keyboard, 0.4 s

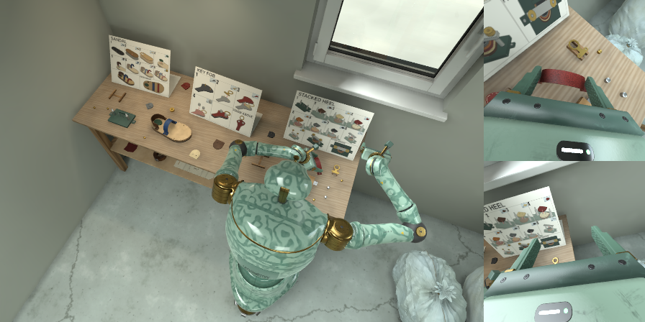R 610 1261 753, 33 58 75, 92 -1 -40, 99. L 404 1521 820, 70 70 12, 17 0 -99, 85. Base. Camera 1589, -1 88 48, 100 1 0

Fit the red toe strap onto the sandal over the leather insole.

L> a83 r22 w27 q16 x10
